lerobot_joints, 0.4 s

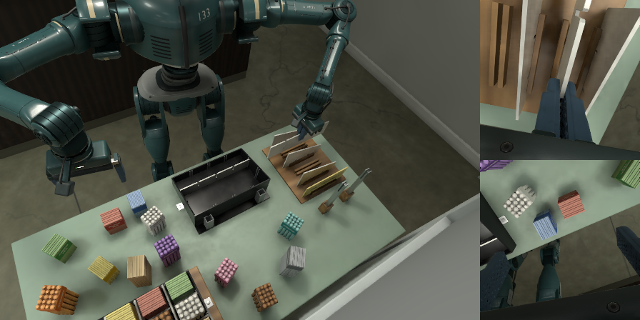R joints 96 56 -82 98 -85 102 -137, 467 -288 324, 0 0 -100, 0 -100 0, 110. L joints 72 85 -96 121 75 -70 -39, 327 376 112, 1 0 -100, -98 -22 -1, 3. Torso joints 488. Base. Camera 864 -137 957, -49 26 -83, 32 94 10
{"right_j1.pos": 96.4, "right_j2.pos": 55.7, "right_j3.pos": -82.4, "right_j4.pos": 97.9, "right_j5.pos": -84.5, "right_j6.pos": 102.2, "right_j7.pos": -136.8, "right_grip.pos": 100, "left_j1.pos": 71.7, "left_j2.pos": 85.1, "left_j3.pos": -96.1, "left_j4.pos": 121.1, "left_j5.pos": 75.3, "left_j6.pos": -69.8, "left_j7.pos": -38.7, "left_grip.pos": 3, "t1.pos": 488.2, "forward.pos": 0.0, "left.pos": 0.0, "turn_left.pos": 0.0}

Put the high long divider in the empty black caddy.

{"right_j1.pos": 96.3, "right_j2.pos": 55.7, "right_j3.pos": -82.4, "right_j4.pos": 98.0, "right_j5.pos": -84.6, "right_j6.pos": 102.2, "right_j7.pos": -136.8, "right_grip.pos": 100, "left_j1.pos": 81.4, "left_j2.pos": 76.1, "left_j3.pos": -97.1, "left_j4.pos": 124.9, "left_j5.pos": 79.0, "left_j6.pos": -78.2, "left_j7.pos": -27.3, "left_grip.pos": 0, "t1.pos": 488.5, "forward.pos": -0.1, "left.pos": -0.1, "turn_left.pos": 0.0}
